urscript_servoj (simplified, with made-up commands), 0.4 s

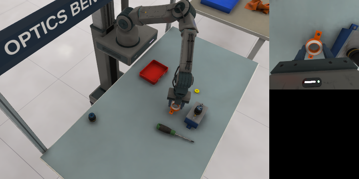R joints -8 60 -57 88 55 64 5, 575 -257 48, 0 1 -100, 93 37 0, 53. Torso joints 536. Base. Camera 733 -903 1013, -33 50 -80, 81 58 2
servoj([-0.1337, 1.0454, -1.0031, 1.5388, 0.9612, 1.1155, 0.0876])
rq_move(133)
set_torso([0.536])
set_base([0.000, 0.000, 0.0000])

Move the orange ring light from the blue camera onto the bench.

servoj([-0.1195, 1.0825, -0.9703, 1.5487, 0.9946, 1.0690, 0.0664])
rq_move(142)
set_base([0.000, 0.000, 0.0002])
